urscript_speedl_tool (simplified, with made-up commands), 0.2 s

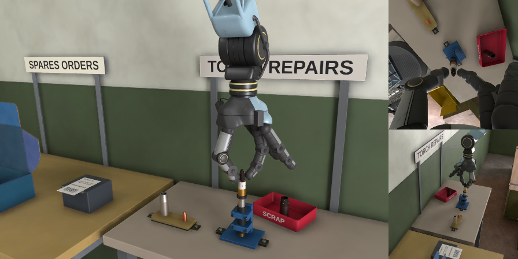R 102 285 703, 0 100 0, 90 0 43, 18, tips 0 -22 176, 30 122 159, 0 19 178, -30 117 164. Camera 456, -1 25 97, 100 3 0

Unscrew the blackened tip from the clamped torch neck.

speedl(in_tool([0.002, 0.002, -0.001, -0.02, -0.03, 1.96]), a=5)
rq_move(225)
set_thumb([0.000, 0.000, 0.000])
set_index([0.000, 0.000, 0.000])
set_middle([0.000, 0.000, 0.000])
set_ring([0.000, -0.005, 0.004])
